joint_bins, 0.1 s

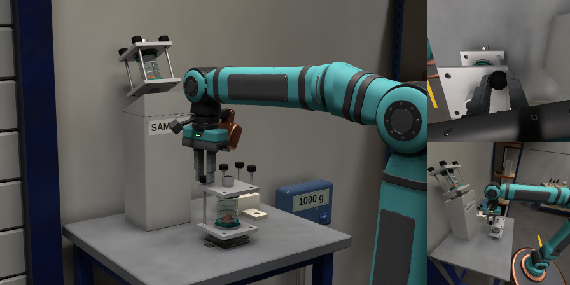R joints -28 -9 103 0 86 84, 503 232 161, 0 0 -100, 83 56 0, 24. Camera -888 584 529, 95 -25 -19, -26 -97 1

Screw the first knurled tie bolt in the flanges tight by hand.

128 128 128 129 128 168 0
